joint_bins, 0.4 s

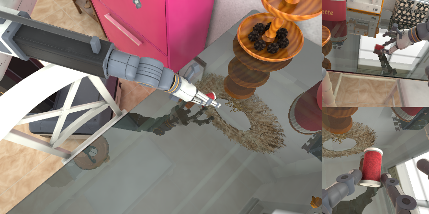R joints 12 79 197 21 -40 26, 807 -268 35, 67 9 -74, 52 -77 37, 47, tips 0 -27 148, 12 61 146, -12 14 156. L joints 1 85 29 68 -52 19, 647 6 215, 61 -71 -35, -72 -68 14, 126, tips 0 75 145, 12 -74 147, -12 -74 147. Torso joints 579. Camera 713 -570 625, -8 41 -91, 100 4 -6

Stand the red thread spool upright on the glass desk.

129 129 126 127 122 127 88 128 128 128 128 128 128 128 128 128 128 128 128 128 128 128 255 128 128 128 128 128 128 128 128 128 128
